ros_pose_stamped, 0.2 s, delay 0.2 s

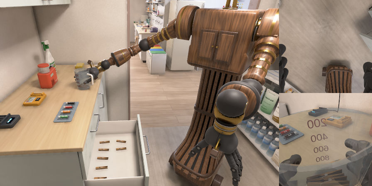R 566 -717 431, 97 3 -25, 2 -100 -1, 76, tips 0 -51 144, 23 41 147, 0 43 147, -23 45 147. L 698 236 451, 0 1 -100, 1 -100 -1, 126, tips 0 76 145, 23 -74 147, 0 -74 147, -23 -74 147. Camera 1178 305 922, -69 -56 -46, -64 77 2
right_pose: {position: {x: 0.5657, y: -0.7168, z: 0.4308}, orientation: {x: -0.790, y: -0.004, z: -0.613, w: 0.012}}
right_gripper: {position: 0.0765}
right_thumb: {thumb_x: 0.0000, thumb_y: -0.0514, thumb_z: 0.1443}
right_index: {index_x: 0.0230, index_y: 0.0408, index_z: 0.1468}
right_middle: {middle_x: 0.0000, middle_y: 0.0428, middle_z: 0.1466}
right_ring: {ring_x: -0.0230, ring_y: 0.0447, ring_z: 0.1469}
left_pose: {position: {x: 0.6976, y: 0.2357, z: 0.4507}, orientation: {x: -1.000, y: -0.004, z: 0.000, w: 0.003}}
left_gripper: {position: 0.1261}
left_thumb: {thumb_x: 0.0000, thumb_y: 0.0761, thumb_z: 0.1453}
left_index: {index_x: 0.0230, index_y: -0.0741, index_z: 0.1465}
left_middle: {middle_x: 0.0000, middle_y: -0.0741, middle_z: 0.1465}
left_ring: {ring_x: -0.0230, ring_y: -0.0741, ring_z: 0.1465}

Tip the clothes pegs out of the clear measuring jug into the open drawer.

right_pose: {position: {x: 0.5610, y: -0.7062, z: 0.4507}, orientation: {x: -0.784, y: -0.021, z: -0.620, w: 0.022}}
right_gripper: {position: 0.0615}
right_thumb: {thumb_x: 0.0000, thumb_y: -0.0334, thumb_z: 0.1442}
right_index: {index_x: 0.0230, index_y: 0.0256, index_z: 0.1450}
right_middle: {middle_x: 0.0000, middle_y: 0.0289, middle_z: 0.1455}
right_ring: {ring_x: -0.0230, ring_y: 0.0306, ring_z: 0.1458}
left_pose: {position: {x: 0.6977, y: 0.2357, z: 0.4506}, orientation: {x: -1.000, y: -0.004, z: 0.000, w: 0.003}}
left_thumb: {thumb_x: 0.0000, thumb_y: 0.0753, thumb_z: 0.1454}
